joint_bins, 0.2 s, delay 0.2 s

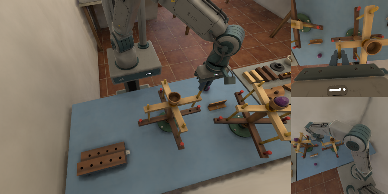R joints -18 26 24 91 -12 65 44, 492 296 330, 1 -1 -100, 0 -100 1, 12. Torso joints 550. Base. Camera 767 -11 799, -53 9 -84, 24 97 -5

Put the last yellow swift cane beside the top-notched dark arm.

127 130 127 131 127 123 129 24 128 128 128 128
